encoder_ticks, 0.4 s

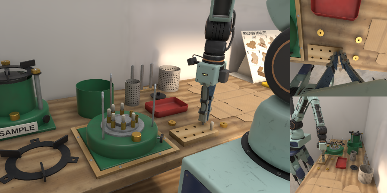R joints 6 30 -22 126 22 28 -69, 376 -169 53, -1 -1 -100, 39 -92 1, 9. Torso joints 407. Base. Camera -112 361 398, 79 -48 -39, -50 -87 5
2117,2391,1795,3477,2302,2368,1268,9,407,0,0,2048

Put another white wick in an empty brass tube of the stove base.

2050,2316,1746,3473,2243,2443,1342,0,407,0,0,2048
